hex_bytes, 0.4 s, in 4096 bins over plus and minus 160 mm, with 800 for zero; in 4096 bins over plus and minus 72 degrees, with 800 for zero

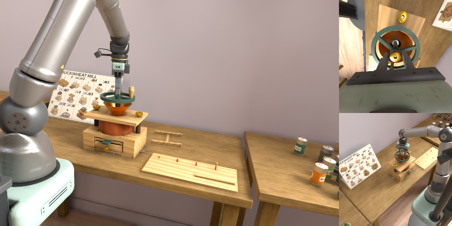R -197 236 1013, 1 100 0, -12 0 99, 38. Base. Camera 499, 3 30 95, 99 -10 0

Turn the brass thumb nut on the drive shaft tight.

7FE8007FA7F88042BEA66800800800
